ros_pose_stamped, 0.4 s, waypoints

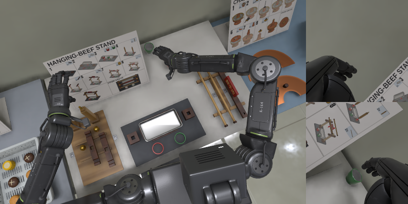R 605 -49 121, 16 0 -99, 87 47 14, 81, tips 13 -25 94, 18 103 95, 4 104 96, -11 105 93, -24 100 76. L 471 338 369, 59 -5 -80, -80 7 -60, 81, tips 13 10 103, 18 -89 104, 3 -89 105, -11 -90 102, -24 -88 86. Base. Camera 151 120 1047, 27 -7 -96, -25 -97 0
right_pose: {position: {x: 0.6045, y: -0.0486, z: 0.1214}, orientation: {x: 0.513, y: 0.855, z: 0.040, w: 0.070}}
right_gripper: {position: 0.0806}
right_thumb: {thumb_x: 0.0126, thumb_y: -0.0250, thumb_z: 0.0940}
right_index: {index_x: 0.0176, index_y: 0.1032, index_z: 0.0953}
right_middle: {middle_x: 0.0035, middle_y: 0.1042, middle_z: 0.0959}
right_ring: {ring_x: -0.0105, ring_y: 0.1049, ring_z: 0.0928}
right_little: {little_x: -0.0242, little_y: 0.1002, little_z: 0.0757}
left_pose: {position: {x: 0.4714, y: 0.3385, z: 0.3685}, orientation: {x: -0.641, y: 0.700, z: -0.233, w: 0.211}}
left_gripper: {position: 0.0806}
left_thumb: {thumb_x: 0.0127, thumb_y: 0.0103, thumb_z: 0.1033}
left_index: {index_x: 0.0177, index_y: -0.0890, index_z: 0.1043}
left_middle: {middle_x: 0.0033, middle_y: -0.0895, middle_z: 0.1053}
left_ring: {ring_x: -0.0105, ring_y: -0.0901, ring_z: 0.1021}
left_little: {little_x: -0.0236, little_y: -0.0879, little_z: 0.0857}
base: {forward: 0.0000, left: 0.0000, turn_left: 0.000}

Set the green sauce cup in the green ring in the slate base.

right_pose: {position: {x: 0.6034, y: -0.0484, z: 0.1223}, orientation: {x: 0.513, y: 0.855, z: 0.039, w: 0.071}}
right_thumb: {thumb_x: 0.0126, thumb_y: -0.0249, thumb_z: 0.0940}
right_middle: {middle_x: 0.0036, middle_y: 0.1035, middle_z: 0.0963}
right_little: {little_x: -0.0241, little_y: 0.1009, little_z: 0.0750}
left_pose: {position: {x: 0.4700, y: 0.3387, z: 0.3692}, orientation: {x: -0.641, y: 0.699, z: -0.234, w: 0.212}}
base: {forward: 0.0301, left: -0.0236, turn_left: 0.000}
